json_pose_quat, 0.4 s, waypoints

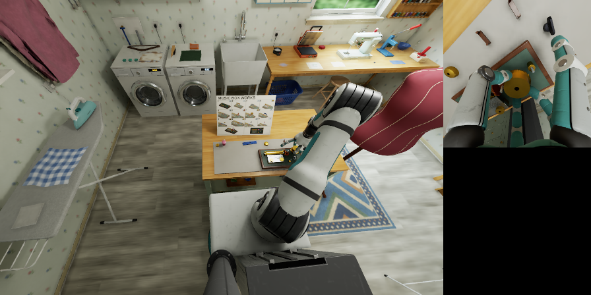R 485 -362 102, 0 0 -100, -100 3 0, 42, tips 0 -28 147, 89 -29 145, 17 23 146, -18 24 147, -90 -29 145. Base. Camera 3 193 941, 53 -5 -84, -9 -100 1
{"arm": {"position": [0.485, -0.362, 0.102], "rotation": [0.000, 0.698, -0.716, 0.001], "gripper": 0.042, "thumb": [0.000, -0.028, 0.147], "index": [0.089, -0.029, 0.145], "middle": [0.017, 0.023, 0.146], "ring": [-0.018, 0.024, 0.147], "little": [-0.090, -0.029, 0.145]}, "base": [0.000, 0.000, 0.000]}

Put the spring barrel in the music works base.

{"arm": {"position": [0.485, -0.361, 0.099], "gripper": 0.028, "thumb": [0.000, -0.020, 0.142], "middle": [0.013, 0.018, 0.144], "ring": [-0.015, 0.016, 0.144], "little": [-0.089, -0.029, 0.145]}}
